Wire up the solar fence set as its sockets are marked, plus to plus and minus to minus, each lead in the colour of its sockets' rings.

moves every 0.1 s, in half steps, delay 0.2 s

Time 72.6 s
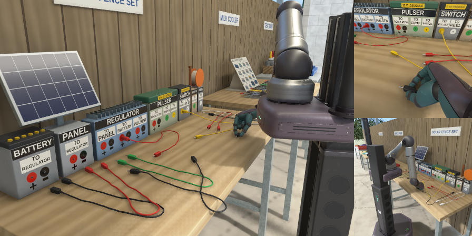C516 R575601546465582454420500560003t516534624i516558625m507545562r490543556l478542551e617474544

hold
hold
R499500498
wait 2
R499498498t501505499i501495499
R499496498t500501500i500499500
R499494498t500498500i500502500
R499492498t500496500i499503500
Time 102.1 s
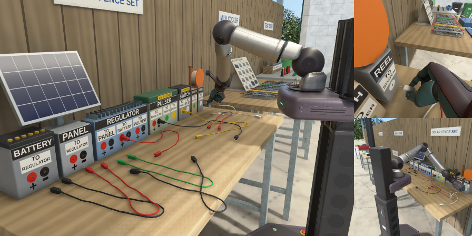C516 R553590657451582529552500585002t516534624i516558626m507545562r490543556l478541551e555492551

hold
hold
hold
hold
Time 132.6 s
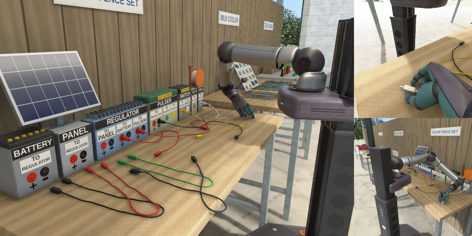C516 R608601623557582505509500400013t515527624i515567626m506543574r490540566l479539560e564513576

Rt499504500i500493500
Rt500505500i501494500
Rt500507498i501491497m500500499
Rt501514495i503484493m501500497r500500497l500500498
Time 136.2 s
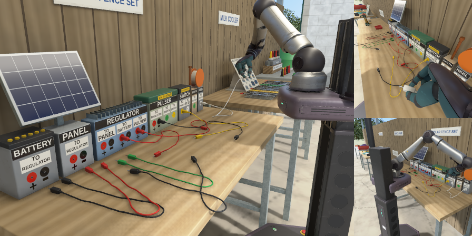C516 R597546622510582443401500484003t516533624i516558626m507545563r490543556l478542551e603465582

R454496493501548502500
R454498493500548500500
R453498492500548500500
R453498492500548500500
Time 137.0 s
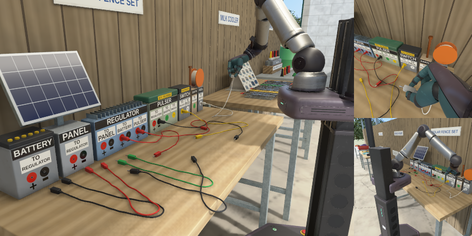C516 R579544621477582447408500540003t516533624i516558626m507545563r490543556l478542551e601454569

R453498492502548499500
R453498492500548500500
R454500490500548500500
R453500489501548502500
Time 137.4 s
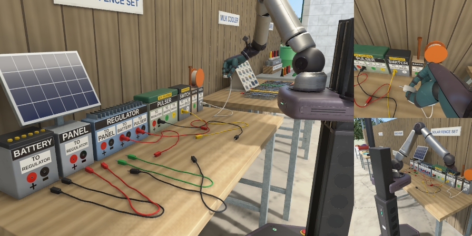C516 R570544620464582456423501564003t516533624i516558626m507545563r490543556l478542551e599449559

R451500490503548500500
R451500490502546499500
R451502490500546500500
R453506492500548500500
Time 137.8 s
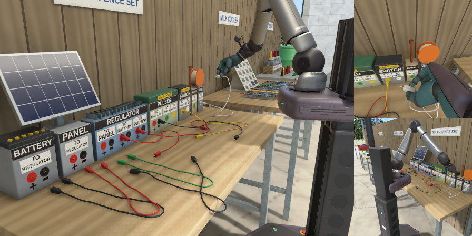C516 R561544620452582468445500583003t516533624i516558626m507545563r490543556l478542551e599444549

R454512490500548500500
R455518492500548500500
R458526490500548500500
R463532491500548500500
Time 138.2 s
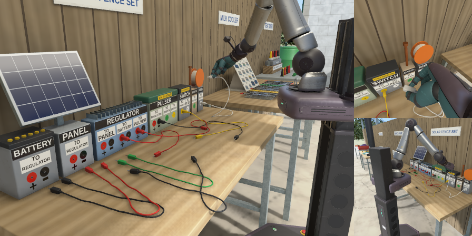C516 R553545619445582482470500595003t516533624i516558626m507545563r490543556l478542551e599442541

R467538491500548500500
R473540491500548500500
R477544493502548499500t500510497i502490497
R482544494502550499500t500509497
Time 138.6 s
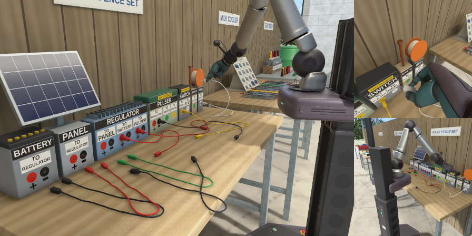C516 R544551618442582500501501600003t516533624i516558626m507545563r490543556l478542551e591444534

R485546494503550500500t500510497
R488546494501548502500t500509497
R489556496501544502500
R490570497500538500500
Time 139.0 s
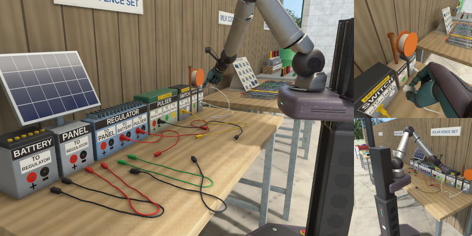C516 R541558618445582514526500597003t516533624i516558626m507545563r490543556l478542551e573456520

R486592498500526500500t501509498
R480612501500514500500
R473616508
R467604516
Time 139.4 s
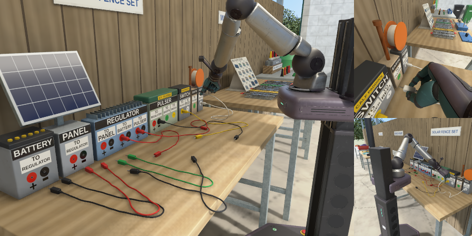C516 R539568617450582528549500587003t515533624i516558626m507545563r490543556l478542551e560472511

R463576521t501510497
R465546520t502512496i502488496
R475520517t502514495i502486495
Rt501509498i501490497
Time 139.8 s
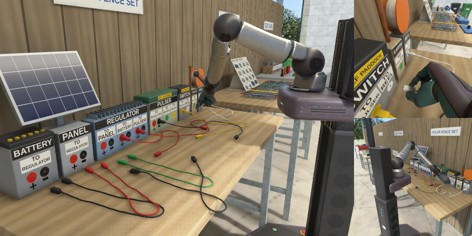C516 R533588619451582530552500585003t516533624i516558626m507545563r490543556l478542551e550490512

hold
hold
Rt501509497
hold
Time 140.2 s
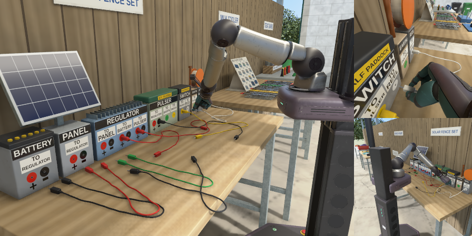C516 R529591621451582530553500585003t516533624i516558626m507545563r490543556l478542551e549493514

hold
hold
R501498502
R502498503
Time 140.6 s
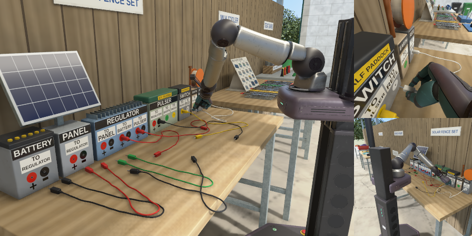C516 R530591621451582530552500585003t516533624i516558626m507545563r490543556l478542551e549493514

hold
hold
hold
R497500502499500498500
R492500506496498495500
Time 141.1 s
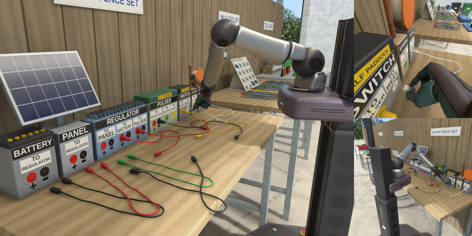C516 R530591622451582530552500585003t516533624i516558626m507545563r490543556l478542551e549493515

R487498510
R487498510
R488498507
R492500506
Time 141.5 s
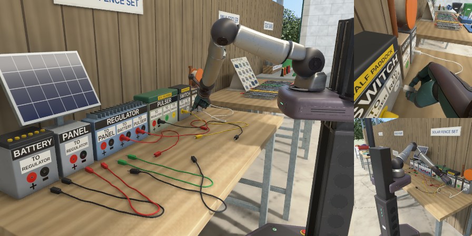C516 R528591623453583528552500586003t516533624i516558626m507545563r490543556l478542551e549492517

hold
hold
hold
R494496502t502511497i501489496
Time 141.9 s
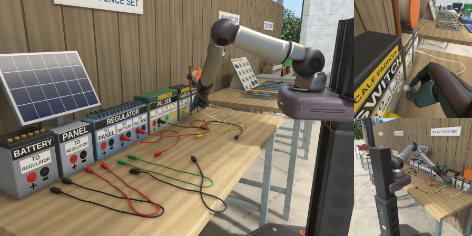C516 R527591624453584528552500586003t516533624i516558626m507545563r490543556l478542551e549492518

R490496503t502514496i502486495
R487496506t503517494i503483493
R482498506t504520493i504480492
R479498506t504522491i504478490
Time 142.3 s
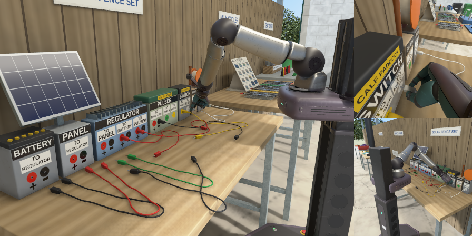C516 R526591624453584528552500585002t515534624i516557626m507545563r490543556l478542551e549492518

R478498507t505524490i503474488
R477498506t507526489i501471485
R477498506i504472486
Rt510526489
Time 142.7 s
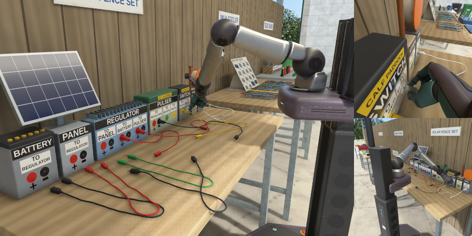C516 R524590625453584529552500585001t512535623i517558626m507545563r490543556l478542551e549492519

Rt511526489
R482500504
hold
Rt507525490
hold
R480500503
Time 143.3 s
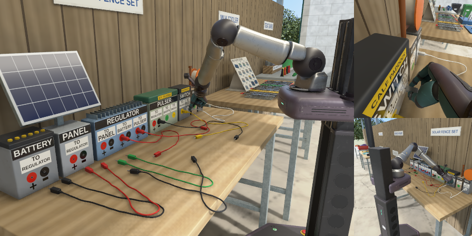C516 R524590625454584529553500585001t511535623i516558626m507545563r490543556l478542551e549493519

R475500504
R474500506
hold
hold
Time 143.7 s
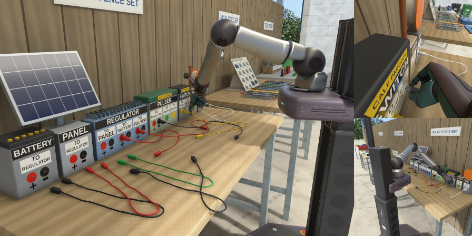C516 R523590625454584529553500585001t509536623i516558626m507545563r490543556l478542551e549493519

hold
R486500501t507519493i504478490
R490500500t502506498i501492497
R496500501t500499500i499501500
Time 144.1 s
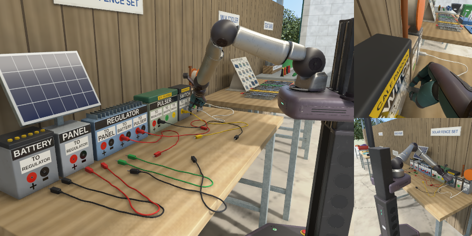C516 R522590626454584529553500585000t508536623i516558626m507545563r490543556l478542551e549493519

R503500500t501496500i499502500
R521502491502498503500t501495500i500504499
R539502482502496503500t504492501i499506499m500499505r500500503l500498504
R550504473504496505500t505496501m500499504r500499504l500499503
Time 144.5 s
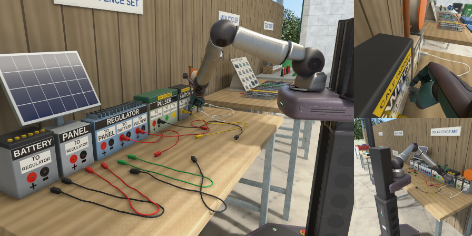C516 R521590626453584528552500586004t507534623i515561626m507545563r490543556l478542551e549493519

R550504473502496506500t505498501i499502500m500499507r500498507l501498506
R536504481t504500501i500499500
Rm500501504r500501503l500500503
Rm500500502r500500502l500500502
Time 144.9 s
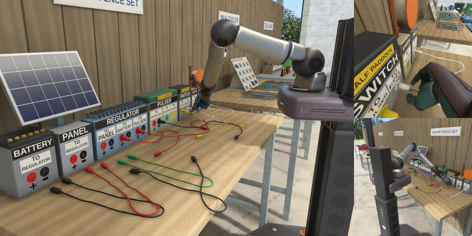C516 R529591622450582529550500587012t513528624i515567625m507543569r490541562l479539556e549493516

Rm499500502l500500502
Rm499500502r500499502
Rm500500502
Rt501505500i501495500m500500502
R500500500
R498500501t500505500i500495500
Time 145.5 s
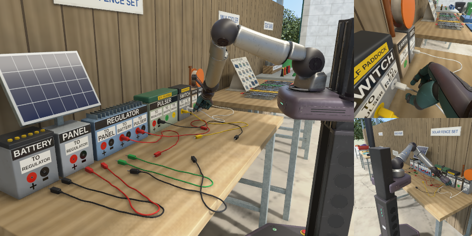C516 R530591621449581529550500587011t514528624i515566625m506544573r490541566l478539559e549492515

Rt500504500i500495500
R498498501t500504500i500495500
Rt500504500i501495500
Rt500504500i501495500
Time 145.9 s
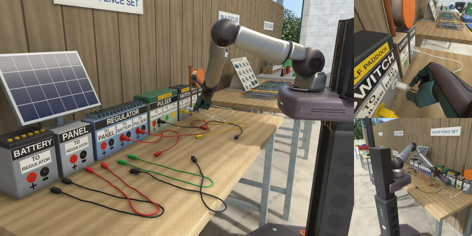C516 R530591621449581529550500587002t515534624i516560626m506544574r490541566l478539559e549493515

R500498500t500504500i501495500
R496498501t500502500i500498500
R488498504t501512496i502487495m500500499r500500499l501500499
R482500506t503523491i504476490m500500497r500500497l501500497
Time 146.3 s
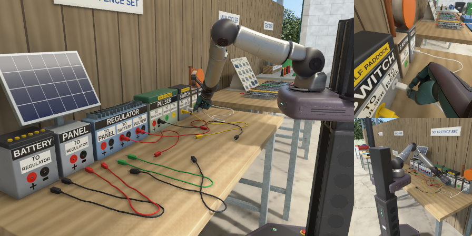C516 R530591621450581529550500587000t515537625i516555626m506544574r490541566l478539559e549493515

R479498509t504530486i506469484
R472498510m500500497r500500497l501500497
R467498511m500500497r500500497
R465498510t506525489i505473487m500500497l500500498
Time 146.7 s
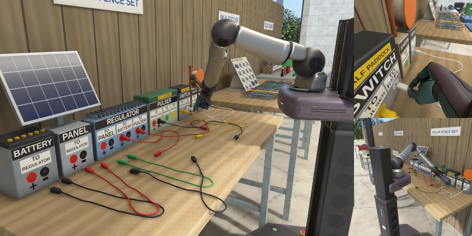C516 R529591621450582529550500586000t513539624i516554626m506544572r490541564l479539557e549493515

Rt506519493i504479491m500500497r500500497l500500498
Rt506514495i503485494m500500497l500501498
Rt505508498i502490497r499501499l500501499
Rm500500501r499501501l500501501
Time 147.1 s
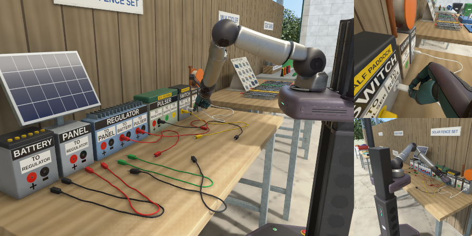C516 R528591622451582529551500586000t510540624i516554626m506544568r491540560l479539554e549493516

hold
Rm500500503r500500502l500499502
Rr500500502l500500501
R483502501t504504499i501495498m500500502r500500502l500500502
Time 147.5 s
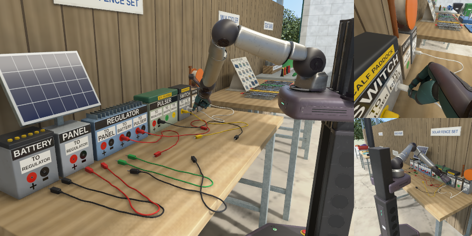C516 R528590622451582529551500586000t511539624i516554626m506544567r490541560l479541554e549493516

R492502496t504494500i500505499m500500504r500499503l501499503
R499500496t504488500i499512499m500500505r500499503
R508498494t502487500i499512499m500500502r500499503l500499503
R513494494t500492500i499511499m500500501r500500502l500500502
R519492492i500505500
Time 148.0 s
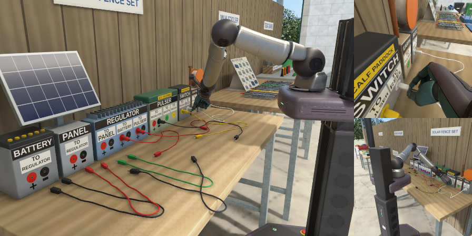C516 R528591622450582529550500586002t515534624i516559625m506544573r490540564l479539558e549493515

R521484488i500501500
R525476480
R533466451i500498500
R534460424500496500500
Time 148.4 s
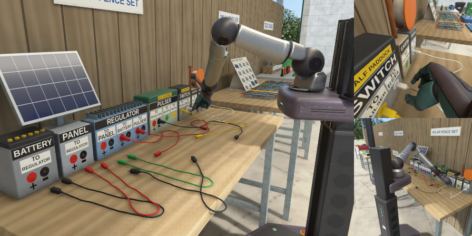C516 R530589620449581529550500587015t515526624i515569625m506544574r490540566l479539560e549491514

R525468419500486500500e527468428
R513482439500474500500
R504494463500464500500
R499498480498456501500
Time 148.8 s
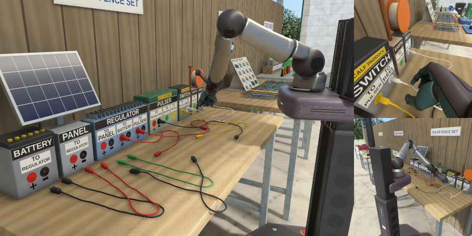C516 R535584610449581528547500588015t515526624i515568625m506544574r490540566l479539560e554485505

R500500487498452501500
R501500489498450501500
R500500490500450500500
R500500490500452500500e495496552
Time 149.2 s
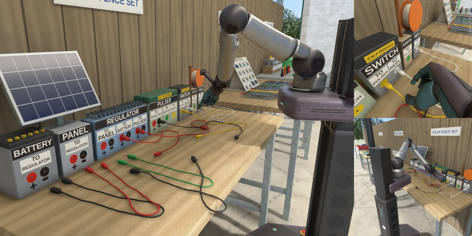C516 R534583604444581515526500597014t515526624i515567625m506544574r490540566l479539560e555481507

R498500488500452500500e496500549
R498500488498452501500e495506552
R500500490498452501500e496506557
R500500490498450501500
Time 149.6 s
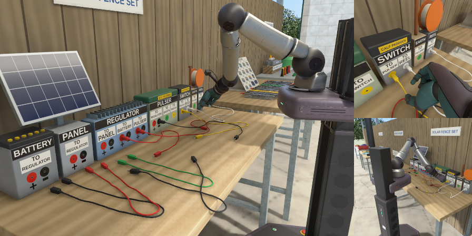C516 R534583602442581500500500600014t515526624i515567625m506544574r490540566l479539560e554479516

R500502490500450500500
R497502490500450500500
R497500490501452502500e496518549
R497500490498452501500e496520547
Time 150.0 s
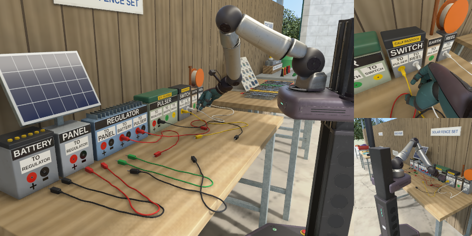C516 R533583599444581483472501596014t515526624i515567625m506544574r490540566l479539560e554480525

R496500488498452501500
R496502488498452501500
R496502488500452500500
R496502488500452500500
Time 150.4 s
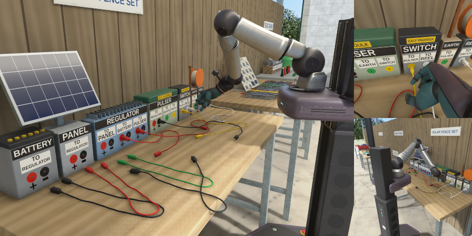C516 R533584597453581466442501582014t515526624i515567625m506544574r490540566l479539560e553483534

R496502488500452500500e496526534
R494502487498450501500e495526529
R496502488498450501500e495530529
R494502487500450500500
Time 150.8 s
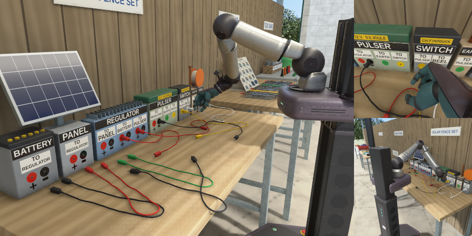C516 R532584594464581454422501562014t515526624i515567625m506544574r490540566l479539560e553487540

R494502487500452500500
R494502487500452500500
R494502487498452501500
R494504487498452501500
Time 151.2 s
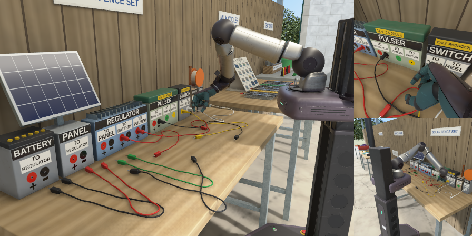C516 R531585591479581445407501537014t515526624i515567625m506544574r490540566l479539560e553491545

R495504484498452501500
R495504484500452500500
R495504484500452500500e493532508
R493504485500452500500
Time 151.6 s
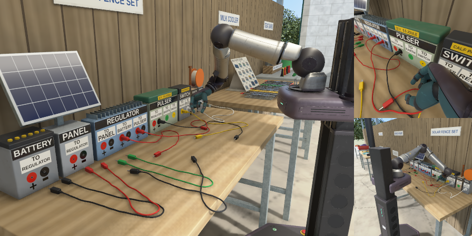C516 R531585589493581442401501512014t515526624i515567625m506544574r490540566l479539560e552496548

R494504482500452500500
R494504482500452500500e500518513
R495504484500452500500e504510518
R495504484498452501500e509502524
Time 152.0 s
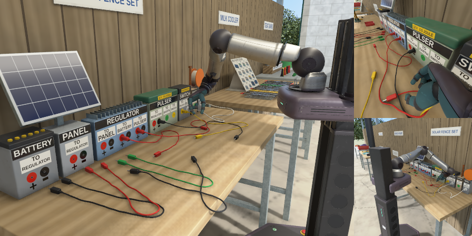C516 R530586587510581442401501483014t515526624i515567625m506544574r490540566l479539560e551501550

R495504484498452501500e509502521
R494504482501452502500e504508518
R494504482501450502500e503508510
R495504481500452500500e502510509
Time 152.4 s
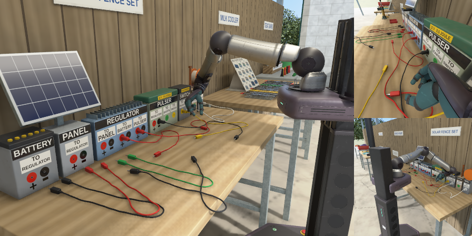C516 R530587584526581447410501456014t515526624i515567625m506544574r490540566l479539560e552502553

R498504484500456500500e499514506
R496504485500464500500e499512506
R496504485500474500500e500506503
R494506482498484501500e501500502
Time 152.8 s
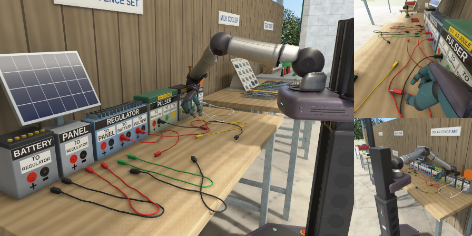C516 R529588581540581457426501432014t515526624i515567625m506544574r490540566l479539560e553503555

R486506483e500498497
hold
hold
R486506488500496500500
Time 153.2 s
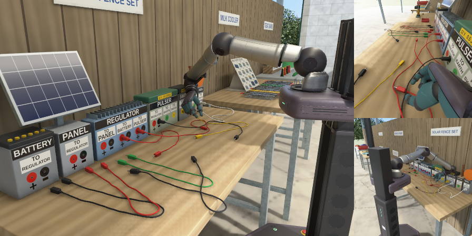C516 R531589580546581463437500423014t515526624i515567625m506544574r490540566l479539560e553504556

R486506488
hold
R489504486
R498502481
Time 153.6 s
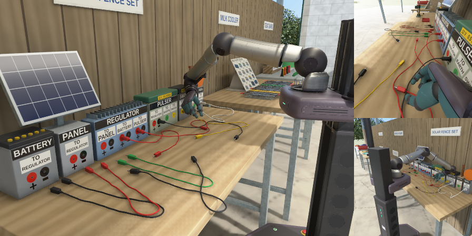C516 R531589580546581463437501423014t515526624i515567625m506544574r490540566l479539560e553504556

R510500477
R527498476
R539496482
R541492488
